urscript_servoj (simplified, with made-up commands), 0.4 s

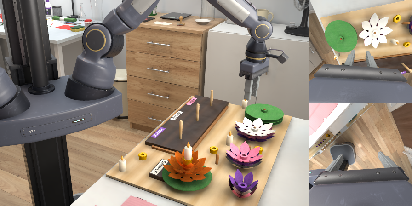R joints 9 8 -10 96 -19 70 -14, 395 -392 283, 0 0 -100, 0 -100 0, 110. L joints 41 31 -19 80 -1 54 -38, 334 615 126, 0 -1 -100, 31 -95 1, 33. Torso joints 511. Base. Camera 1106 -193 585, -79 44 -42, 49 87 0
right: servoj([0.1578, 0.1454, -0.1800, 1.6744, -0.3230, 1.2234, -0.2388])
right: rq_move(0)
left: servoj([0.7154, 0.5418, -0.3394, 1.3926, -0.0191, 0.9447, -0.6614])
left: rq_move(178)
set_torso([0.511])
set_base([0.000, 0.000, 0.0000])

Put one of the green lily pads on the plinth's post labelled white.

right: servoj([0.1576, 0.1455, -0.1801, 1.6746, -0.3238, 1.2232, -0.2383])
left: servoj([0.8764, 0.7515, -0.3153, 1.0892, 0.0595, 1.0121, -0.7219])
set_base([0.000, 0.000, -0.0007])
